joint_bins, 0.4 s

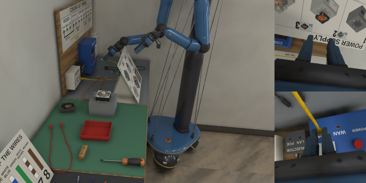R joints -4 0 85 -27 -48 41, 569 -255 115, 64 -29 -71, 42 91 0, 13. L joints -15 -22 138 0 -71 0, 426 122 298, 68 -18 -71, 26 96 0, 34. Torso joints 838. Base. Camera 955 1628 805, -31 -83 -46, -95 31 6

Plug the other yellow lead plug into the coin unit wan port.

130 138 109 131 140 121 0 128 128 128 128 128 128 91 128 128 128 128
